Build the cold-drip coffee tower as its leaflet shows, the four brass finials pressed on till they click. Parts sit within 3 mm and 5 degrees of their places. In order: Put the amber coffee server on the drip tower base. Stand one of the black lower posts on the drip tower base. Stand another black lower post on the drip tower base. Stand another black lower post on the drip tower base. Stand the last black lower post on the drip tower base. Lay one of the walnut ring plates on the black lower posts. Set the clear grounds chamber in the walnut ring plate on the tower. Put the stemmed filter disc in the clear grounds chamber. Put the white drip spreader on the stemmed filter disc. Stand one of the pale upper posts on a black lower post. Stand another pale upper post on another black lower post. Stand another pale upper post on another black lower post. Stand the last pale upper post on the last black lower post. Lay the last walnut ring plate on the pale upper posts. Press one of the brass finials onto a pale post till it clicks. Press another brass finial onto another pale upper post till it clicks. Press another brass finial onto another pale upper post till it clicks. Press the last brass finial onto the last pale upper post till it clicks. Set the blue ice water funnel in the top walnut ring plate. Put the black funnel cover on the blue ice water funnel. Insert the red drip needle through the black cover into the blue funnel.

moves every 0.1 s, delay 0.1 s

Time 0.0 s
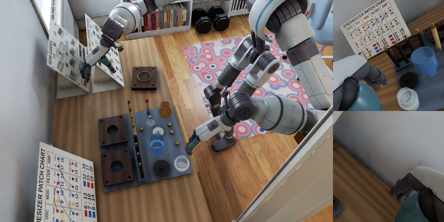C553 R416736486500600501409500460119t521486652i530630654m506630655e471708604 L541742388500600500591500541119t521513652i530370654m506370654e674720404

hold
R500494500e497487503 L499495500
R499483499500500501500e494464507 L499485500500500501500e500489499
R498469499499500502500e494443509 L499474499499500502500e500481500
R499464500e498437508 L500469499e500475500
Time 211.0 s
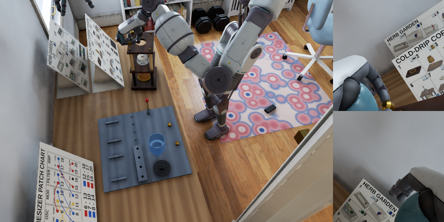C553 R392677541500600501409500460119t521486652i530630654m506630655e461648654 L454711512496600497596505527004t525460632i528426635m509444578e555706446

hold
hold
hold
L499510500499500500500
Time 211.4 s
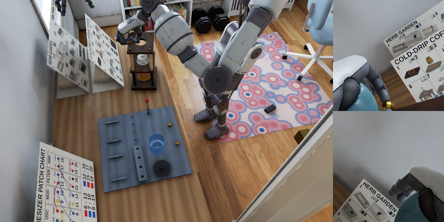C553 R392677541500600501409500460119t521486652i530630654m506630655e461648654 L454711512495600497596505527004t525460632i528426635m509444578e555707446

L499519499498500500500
L500520499
L500512500
L500507500
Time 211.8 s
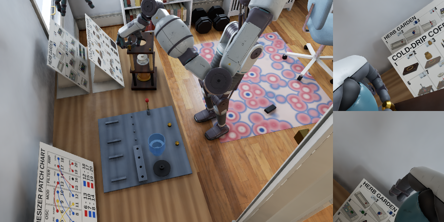C553 R392677541500600501409500460119t521486652i530630654m506630655e461648654 L453717512495600496596506527004t525460632i528426635m509444578e557709447

L500507500
L500505500
L500502500
hold
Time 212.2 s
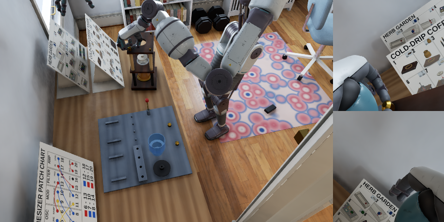C553 R392677541500600501409500460119t521486652i530630654m506630655e461648654 L453719512495600496596506527004t525460632i528426635m509444578e558710447

hold
L500503500
L500507500
L500509500
L500510500
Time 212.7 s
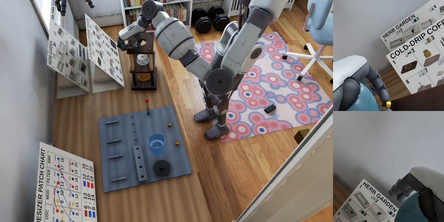C553 R392677541500600501409500460119t521486652i530630654m506630655e461648654 L453720512495600496596506527004t525460632i528426634m509444578e559710447

L500512500
L500513500
Lt501485494
hold
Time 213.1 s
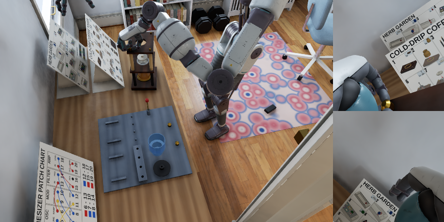C553 R392678541500600501409500460119t521486652i530630654m506630655e461649654 L454721512494600496596506527004t525460631i528425634m509444578e560711447

L499505499e499498498
L499500499e498495498
L499496499
L500493500
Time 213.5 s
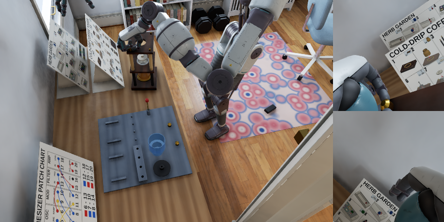C553 R392678541500600501409500460119t521486652i530630654m506630655e461649654 L453721512495600496596506527004t524459632i528426635m509444578e559710446

L501494500
hold
L500498500
hold
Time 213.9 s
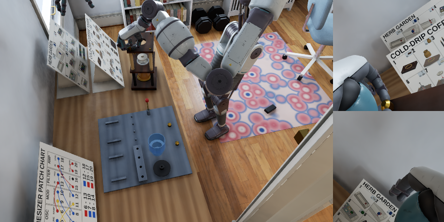C553 R392677541500600501409500460119t521486652i530630654m506630655e461648654 L453719512495600496596506527004t524459632i528426635m509444578e559709446

hold
hold
L500503500
L500505500t502488495i501512494
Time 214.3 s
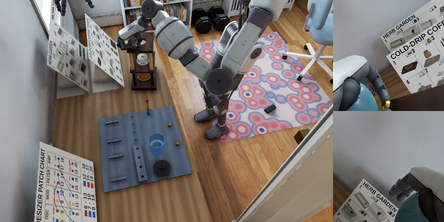C553 R392677541500600501409500460119t521486652i530630654m506630655e461648654 L453720512495600496596506527004t524459632i528426635m509444578e558709446

L501505500t500496498i500504498
Lt500501500i501500500
Li501499500
L500500500t500501500
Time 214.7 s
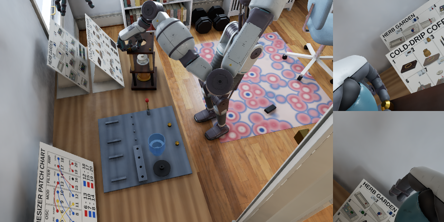C553 R392677541500600501409500460119t521486652i530630654m506630655e461648654 L453721512495600496596506527007t524461632i528424635m509444578e559710446

Li500499500
Lt500503500i499497500
Lt501507502i499493500m500501504
Lt500506501i498494500m500502508
Lt501502501m500501510
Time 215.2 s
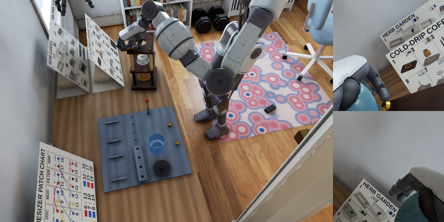C553 R392677541500600501409500460119t521486652i530630654m506630655e461648654 L453721512495600496596506527015t524467634i527418635m509445582e559710446

Lt500499500m500501509
L500500500m500500506
Lm500500504
L500499500
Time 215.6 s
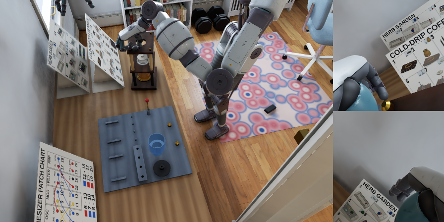C553 R392677541500600501409500460119t521486652i530630654m506630655e461648654 L453721512495600496596506527014t524466634i526417635m509446591e559710446

hold
hold
hold
L500488500
L500476500t500501500i500499500
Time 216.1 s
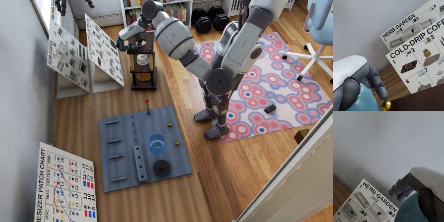C553 R392677541500600501409500460119t521486652i530630654m506630655e461648654 L453719512495600496596506527014t524466634i526417635m509446592e558710446

L501467499
L503470497
L505479494500499499500t500501500
L508489489
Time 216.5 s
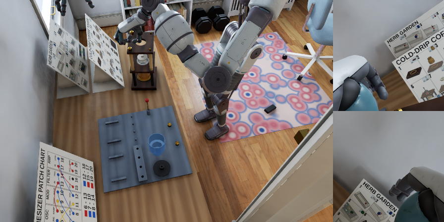C553 R392677541500600501409500460119t521486652i530630654m506630655e461648654 L454708511495600496596506528016t524467633i526416635m509446592e555705446

L516501479500497499500e518498484
L524510469500496500500e532501477
L528518461500495500500
L530524460501495500500
